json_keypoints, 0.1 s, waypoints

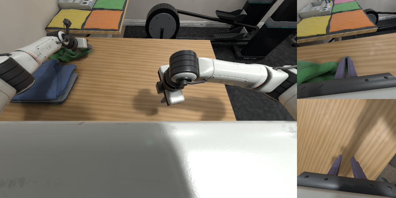R 376 -64 877, 24 7 -97, -94 -24 -25, 38. L 781 400 823, 71 -2 -70, -3 -100 0, 9. Base. Head 0 63. Camera 132 0 1322, 45 0 -89, 0 -100 0
{"right": {"points": [346.9, -71.6, 993.4, 402.9, -56.5, 884.4, 348.1, -70.8, 869.9]}, "left": {"points": [695.6, 402.2, 907.4, 780.9, 385.1, 823.4, 781.9, 414.1, 823.5]}, "base": [0.0, 0.0, 0.000], "head": [-0.001, 1.099]}

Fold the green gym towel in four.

{"right": {"points": [346.3, -71.8, 993.0, 402.8, -56.7, 884.2, 348.2, -71.5, 869.5]}, "left": {"points": [696.6, 401.0, 904.5, 780.7, 384.6, 819.4, 781.7, 411.0, 819.4]}, "base": [-0.3, 0.0, 0.000], "head": [-0.001, 1.087]}
